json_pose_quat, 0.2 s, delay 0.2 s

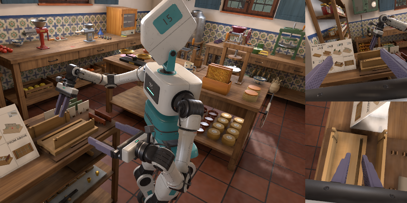R 599 -212 173, 36 27 -89, 59 -81 0, 30. L 420 257 348, 56 -82 -9, -82 -57 -2, 128. Base. Camera 539 938 853, -36 -81 -46, -93 35 10
{"right": {"position": [0.599, -0.212, 0.173], "rotation": [0.074, -0.924, -0.303, -0.221], "gripper": 0.030}, "left": {"position": [0.420, 0.257, 0.348], "rotation": [0.309, 0.651, -0.349, 0.599], "gripper": 0.128}, "base": [0.000, 0.000, 0.000]}

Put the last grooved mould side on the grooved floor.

{"right": {"position": [0.658, -0.272, 0.152], "rotation": [0.073, -0.923, -0.302, -0.225]}, "left": {"position": [0.420, 0.257, 0.349], "rotation": [0.308, 0.651, -0.349, 0.599]}}
